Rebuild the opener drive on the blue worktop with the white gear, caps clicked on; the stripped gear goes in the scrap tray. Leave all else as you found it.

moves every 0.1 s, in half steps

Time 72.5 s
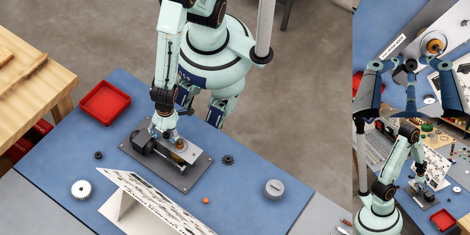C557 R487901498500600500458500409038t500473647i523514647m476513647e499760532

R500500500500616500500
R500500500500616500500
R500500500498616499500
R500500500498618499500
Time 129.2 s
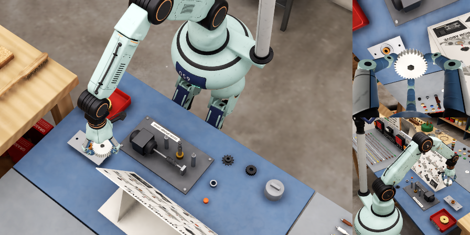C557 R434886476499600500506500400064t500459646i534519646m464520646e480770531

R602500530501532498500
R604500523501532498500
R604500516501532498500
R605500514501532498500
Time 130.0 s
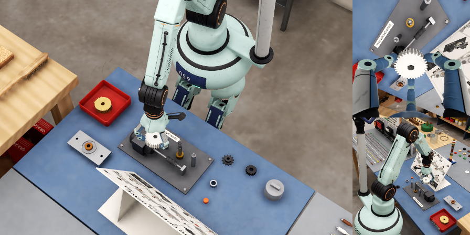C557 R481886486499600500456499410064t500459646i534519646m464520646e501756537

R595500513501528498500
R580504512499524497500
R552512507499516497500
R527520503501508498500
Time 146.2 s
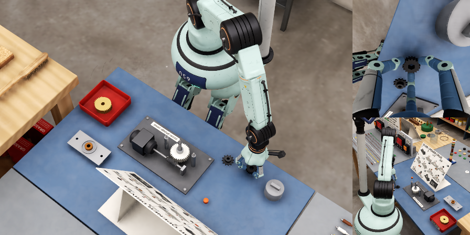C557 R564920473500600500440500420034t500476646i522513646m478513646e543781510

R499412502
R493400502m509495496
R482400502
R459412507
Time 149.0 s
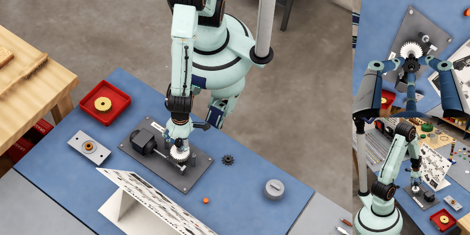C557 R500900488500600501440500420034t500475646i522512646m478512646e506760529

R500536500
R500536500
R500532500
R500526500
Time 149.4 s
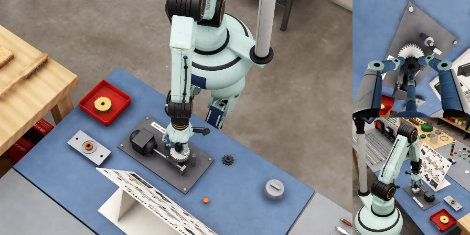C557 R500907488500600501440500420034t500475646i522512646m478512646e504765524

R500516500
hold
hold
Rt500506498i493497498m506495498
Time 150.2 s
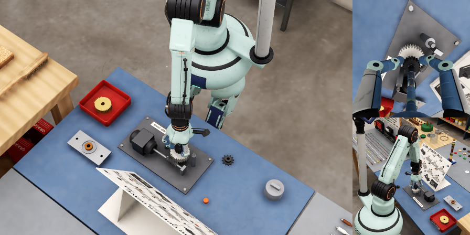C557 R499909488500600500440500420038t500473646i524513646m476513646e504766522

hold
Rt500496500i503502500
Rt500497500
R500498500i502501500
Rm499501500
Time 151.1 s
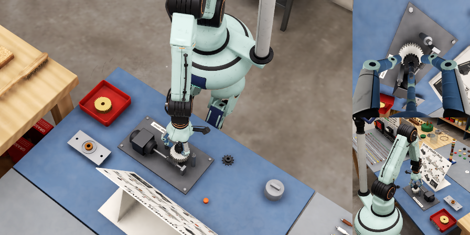C557 R499905488500600500440500420049t500468646i528516646m472516647e505763526

R496424501t500493501i506504501m495503500
R472432501t500481501i516510501m484509500
R442450502t500470500i526515500m474515499
R415474503t500472500i525514500m475514500
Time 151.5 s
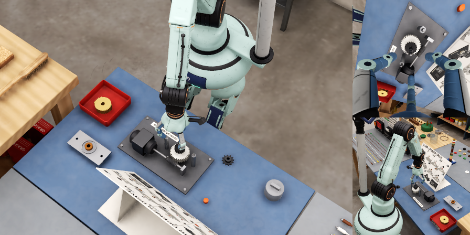C557 R493889489500600500440500420079t500451647i541524647m460523647e505755536

R397492505t500482499m483510499
R389500505
R389500505
R389500505499500502500
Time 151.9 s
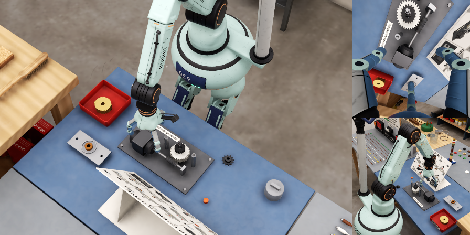C557 R471888490501600500440501420116t500434647i557533647m443533646e495758537

R390502507
R388500507
R391500505
R391500505
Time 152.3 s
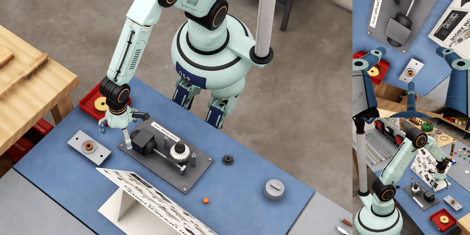C557 R447888491501600500440501420117t500433646i557533647m443533646e484763537

R391502505
R393510504
R397524505
R408548505
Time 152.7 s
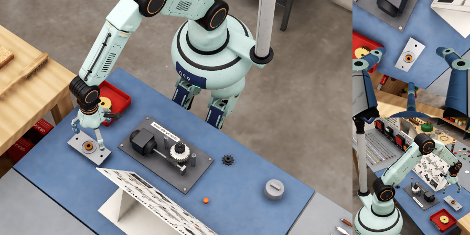C557 R423891492501600500440501420117t500433646i557533647m443533646e472772536

R429572504
R458588500
R481592500
R496576499
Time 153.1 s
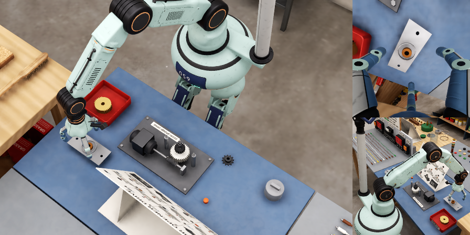C557 R412908493501600500440501420117t500433646i557533647m443533646e462786532

R500550500
R502526501
hold
R501502498
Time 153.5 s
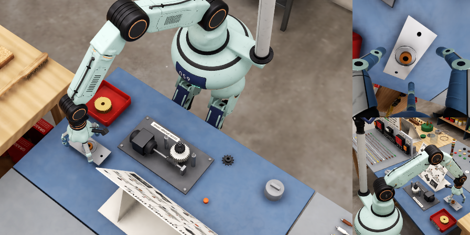C557 R412915493501600500440500420117t500433646i557533647m443533646e460790530

R501502498
hold
hold
hold
R500514500
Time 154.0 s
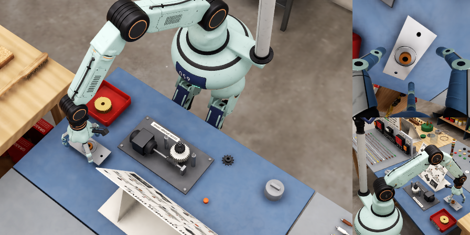C557 R412915493500600500440500420117t500433646i557533647m443533646e460791530

R502530501
R502536501
R500530500
R500518500
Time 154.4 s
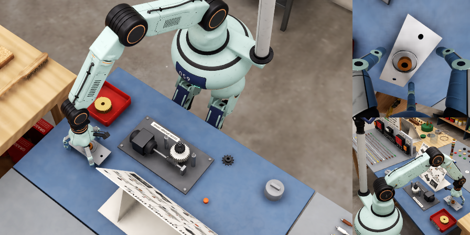C557 R413922493501600500440500420117t500433646i557533647m443533646e458795529

hold
hold
R500500500t500509500i496498499m506497500
Rt500515500i490495499m511494500
Rt500513500i490495500m511494500
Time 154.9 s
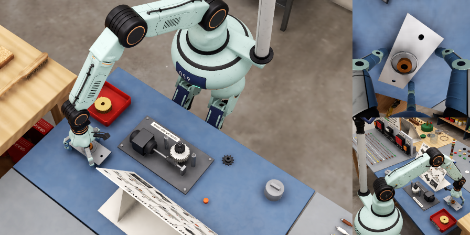C557 R413923493500600500440500420106t500441647i554531646m447531646e458796529

Rt500504500i489494500m511493500
Rt500495501i498498501m502498501
Rt500500501i494495500m506495500
Rt500508500i491493500m509493500
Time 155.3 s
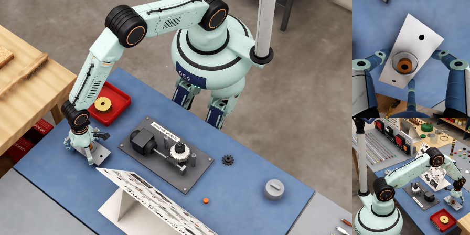C557 R413923493500600500440500420096t500441647i547528647m454528647e458796529

Rt500509500i488492499m512492499
Rt500515499i485490498m515490498
Rt500516499i486490498m514490498
Rt500517498i489490498m511489498
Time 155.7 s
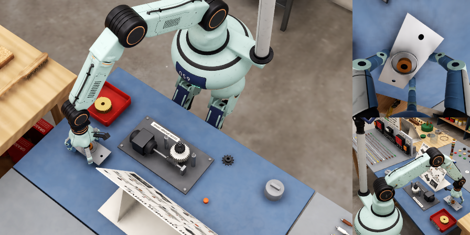C557 R413923493500600500440500420084t500443647i539526646m462526646e458796529

R500500500t500516498i493489498m508489498
Rm506488498
Rt500515499i494488498m506487498
R500496500
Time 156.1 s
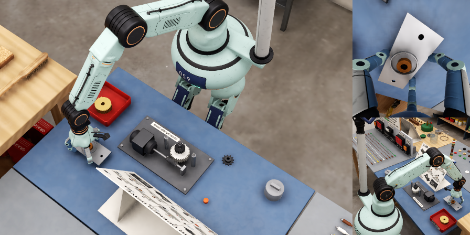C557 R413923493500600500440500420082t500442646i537525646m463525646e458796528

R500478500i495488498m506487498
R500452500
R500424500i496488499m505488499
R504406499
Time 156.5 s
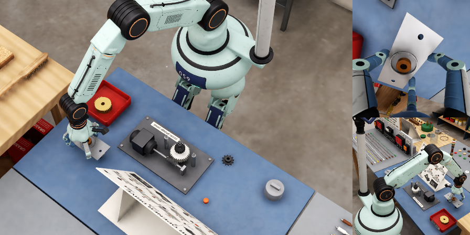C557 R413911493500600500440500420083t500442646i538524646m462524646e461789531

R517398499
R535402497i497488499m504488498
R561420495
R583444492
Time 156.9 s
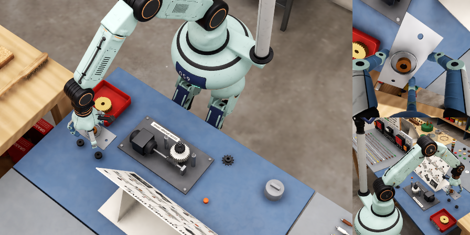C557 R420894492500600499440499420083t500441646i539524646m462524646e470774535

R598468491i489492498m510492498
R607486490
R609496490
R611498491
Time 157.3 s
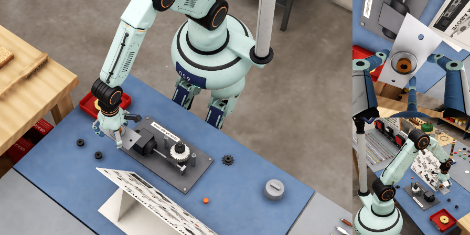C557 R445889490499600500440499420080t500442646i536525646m465525646e483765536

R609498490i493490498m507490498
R609498490
R609498490
R609500490
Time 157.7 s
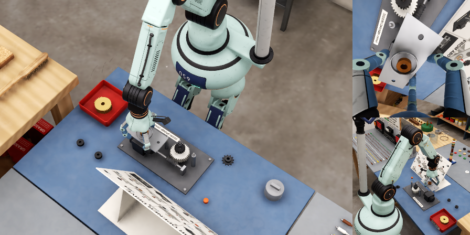C557 R469889487499600500440499420080t500442646i535525646m465525646e493759536

R609500490i494489498m506489498
R607498490
R598498491
R584502495
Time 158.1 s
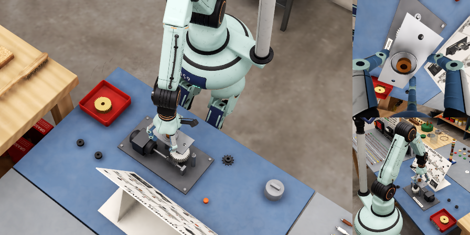C557 R489889486499600500440499420080t500442646i535525646m465524646e503757535

R556512496i495488498m506489498
R527520496
R509516497
R504508499
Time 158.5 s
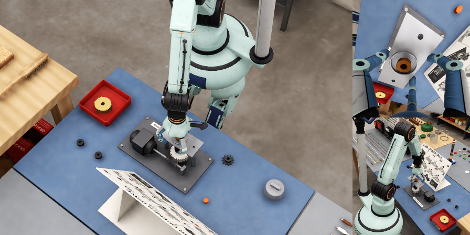C557 R497893485500600500440500420080t500442646i536524646m465524646e506758532

Rm505488498
hold
hold
R498506499501502498500
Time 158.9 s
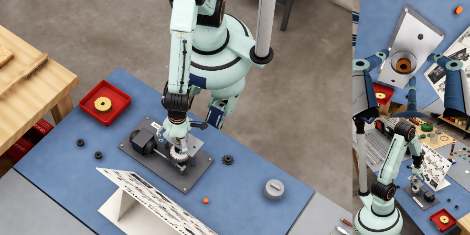C557 R497893485500600500440500420080t500441646i536524646m465524646e506758532

R499516497
R501526498500502500500
R500532500i496488498m504489498
R500534500
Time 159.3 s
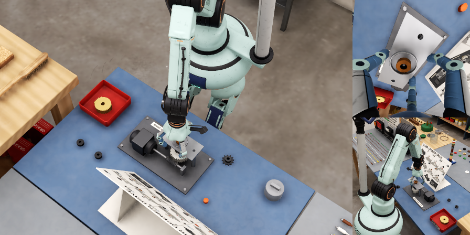C557 R497899485500600500439500421080t500441646i536524646m465524646e505761528

R500534500
R500530500
R500524500
R499514502i497488499m502488499
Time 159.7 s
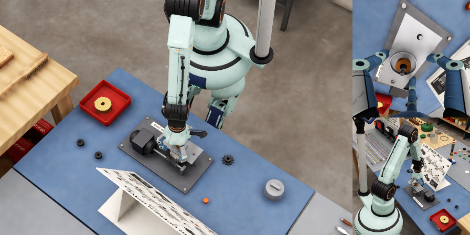C557 R497905485500600500439500421080t500441646i536524646m465524646e504765524

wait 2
R500500500t500513500i498492499m502491499
Rt500504500i499497500m501497500
R500498500t500499500i501501500m499501500
Rt500497500i503502500m497502500
Rt500495500i505502500m495502500
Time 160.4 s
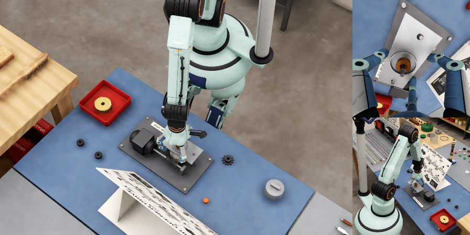C557 R497906485500600500439500421083t500439646i537525646m464525646e503766523

Rt500485500i522510500m477510500
Rt500490500i521509500m478509500
Rt500497500i515506500m484506500
Rt500506500
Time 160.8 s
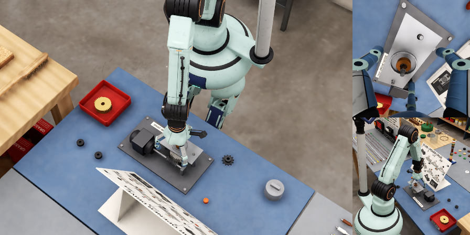C557 R497905485500600500439500421119t500429646i557533647m443534647e503766524

Rt500506500m500499500
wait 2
R500496500
R500480500
R500464500
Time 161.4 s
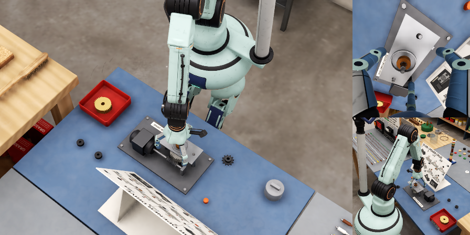C557 R497903485500600500439500421116t500434646i557533647m443533647e504764525

R501448503
R496440501500498500500t500505500i495497500m505497500
R473442504500488500500t500511500i490494500m510494500
R446452509500474500500i490494500m510494500
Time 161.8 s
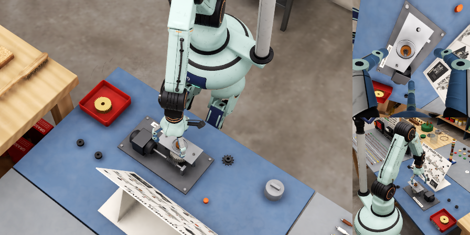C557 R493891485500600499444500417102t500441646i551529647m449530647e505758533

R419472515502462501500t500508500i490494500m510494500
R403492518502454501500t500505500i490494500m510494500
R396502520501452503500t500504500i490494500m510494500
R392502520499450502500t500506500i490494500m510494500
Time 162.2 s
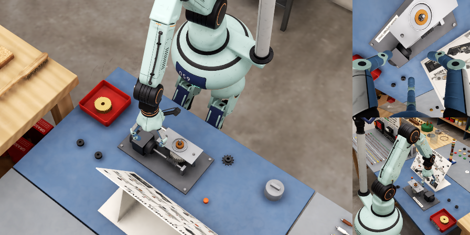C557 R472888489500600500475500403080t500448646i540523647m461523647e497757537

R394500521499450502500t500507500i490494500m510494500
R394500521501450503500t500512500i489494500m510494500
R392500520501448503500t500512500i489494500m510494500
R394502519501450503500t500512500i495497500m504497500
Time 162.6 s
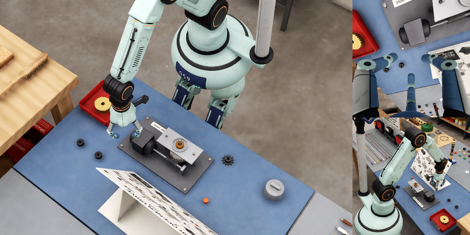C557 R452888494501600500508500400057t500459646i529517647m471517647e487761538

R396500520501450503500t500511500i495497500m504497500
R396502520501450503500t500501500i497498499m503498499
R394502521499448502500t500503499i491495498m509495498
R396504520499450502500t500501500i498499500m502499500
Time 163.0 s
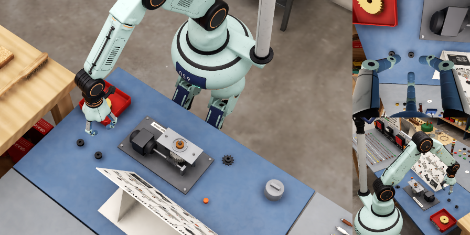C557 R427889499501600500548499412041t500466646i522513646m477513646e476766539

R399518519501452503500t500507499i495497498m505497498
R406538517501454503500t500503501i503502501m497502501
R428562514499464502500t500499500i502501500m499501500
R448584510499474502500t500502499i497499499m503498499
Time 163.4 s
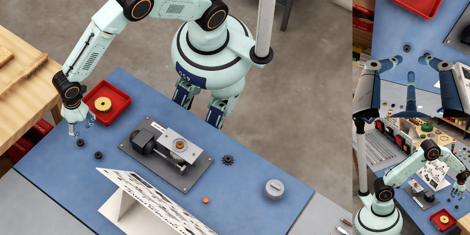C557 R409899502501600500572499431040t500469646i523513646m477513646e464777539

R473594506499486502500t500501500i502501501m498501501
R489592502
R498574499
R501550498
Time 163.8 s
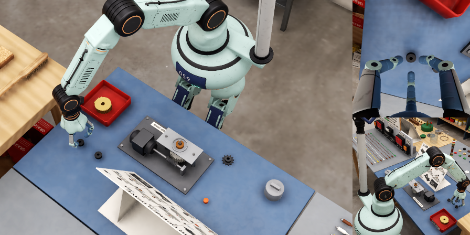C557 R406916502501600500575499434040t500471646i524514647m476514647e456790535

R503524499
R502508501
hold
R500500500
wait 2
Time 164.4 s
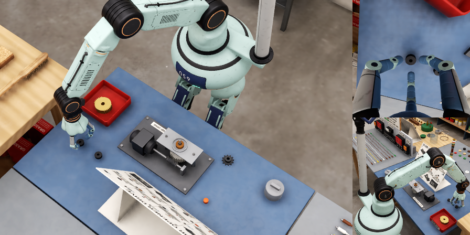C557 R406918502500600500575500434041t500471646i524514647m475514647e456792534

R500512500
R499526502t500505500i495497500m505498500
R497532501t500510500
R497526501t500504500m505497500
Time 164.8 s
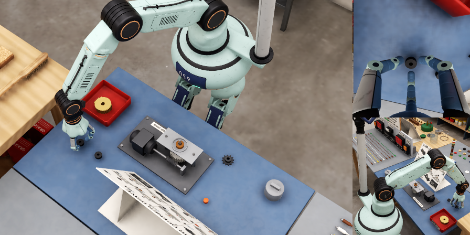C557 R406921503500600500575500434037t500473646i523513647m477513647e454795534

R499514502t500504500i496497500m505497500
Ri496498499m504498499
Rt500506498i491495496m508495496
Rt500501499i496498498m503498498
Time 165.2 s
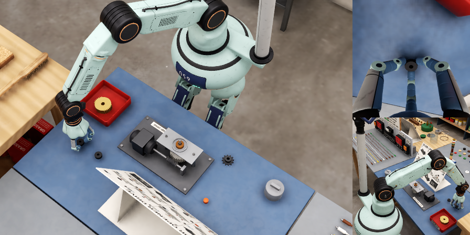C557 R406924503500600500575500434025t500479646i518510646m482510646e454796534

R500498500t500506497i491495496m509495496
R500480500t500511495i486492493m514492493
R500456500t500512495i484492492m516491492
R503428499i485492492
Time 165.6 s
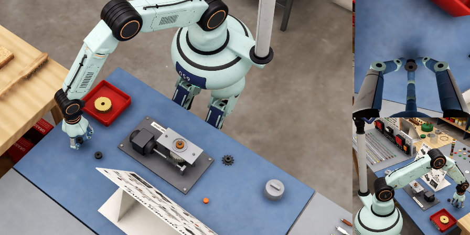C557 R406920503500600500575500434023t500480645i516509646m483510646e455793534

R506408500500496500500
R522402499500486500500
R541412497502476501500
R565428495502462501500
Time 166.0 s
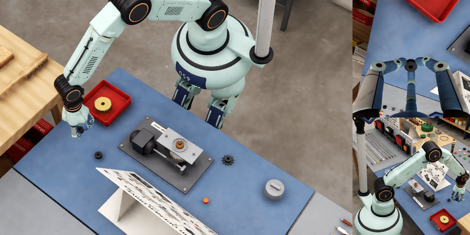C557 R410900503499600500581500441022t500480645i516508646m484510646e463778538

R587450493501448498500
R599474493501440498500
R606492493501438498500
R608498494503438499500
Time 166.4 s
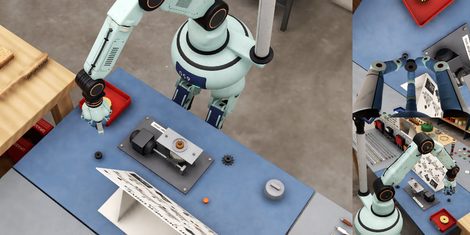C557 R431893501500600500598500480022t500480645i516508646m484510646e476767539

R606500493502438501500
R606500493500438500500
R608500494501436498500
R606500493501438498500
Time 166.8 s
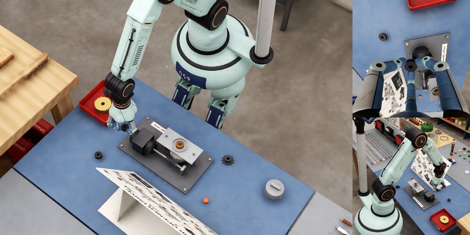C557 R451893500499600500598501521022t500480645i517508646m484510646e487760539

R608500492501436498500
R608500494501436498500
R604500493499440497500
R589504494499448497500
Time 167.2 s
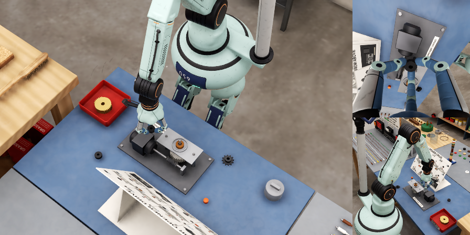C557 R477893498500600500573500568022t500480645i517508646m484510646e497756539

R569508496500460500500
R541520497500476500500
R517526499
R503520499501498498500
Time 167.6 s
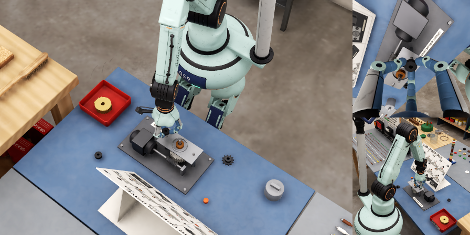C557 R487897498499600500558500581022t500480645i517508646m484510646e500757536

R500508500i485493492m514490492
hold
hold
R502508501
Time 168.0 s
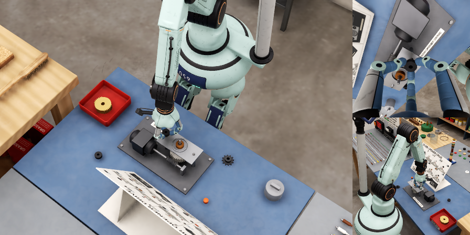C557 R487898498500600500558500582022t500480645i516508646m483509646e500758535

R502516501
R502518501
R500514500498508499500
R500508500498548499500
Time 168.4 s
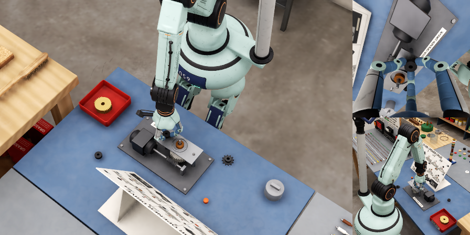C557 R487901498500600500560500580022t500480645i516508646m483509645e499760532

R501502498500592500500
R501502498501612498500
R501502498501618498500
R499502497500620500500m513491493
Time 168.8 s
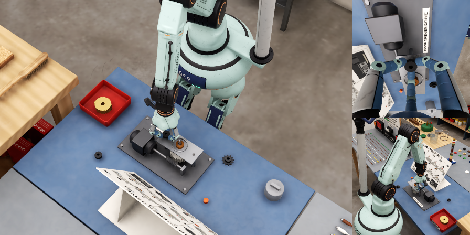C557 R487901498500600500598500518022t500480645i517508645m484509645e499760532

R499502497500618500500
R499502497499618497500
R499502497499620497500
R499502497501618498500
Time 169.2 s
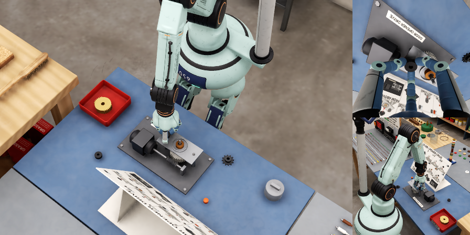C557 R487901497500600500577500436022t500480645i517508646m484509645e499760532

R497502497500618500500
R496502499500618500500
R496502499499618497500i483494492
R496502499499618497500
